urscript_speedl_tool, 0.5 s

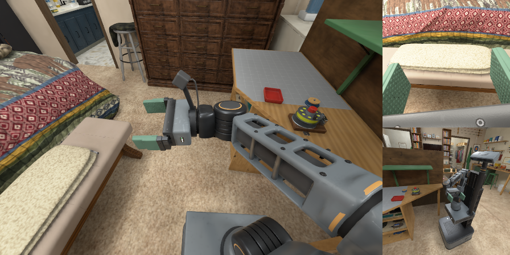R -104 244 244, -100 7 2, 2 -10 99, 94. Base. Camera 504, 0 73 69, 100 0 0

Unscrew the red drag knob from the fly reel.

speedl(in_tool([0.000, 0.000, 0.000, 0.00, 0.00, 0.00]), a=5)
rq_move(0)
set_base([0.144, -0.020, -0.578])
